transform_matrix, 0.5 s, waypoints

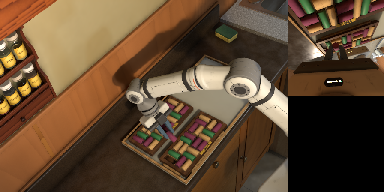R 510 281 1009, -39 -17 -91, -1 -98 18, 21. Base. Camera -170 787 2174, 56 -36 -74, -66 -74 -14
matrix: 0.921 -0.009 -0.389 0.510 -0.080 -0.983 -0.166 0.281 -0.381 0.184 -0.906 1.009; gripper: 0.021
base: 0.000 0.000 0.000

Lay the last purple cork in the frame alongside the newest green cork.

matrix: 0.766 0.107 -0.634 0.473 -0.016 -0.982 -0.186 0.332 -0.643 0.153 -0.751 0.981; gripper: 0.015
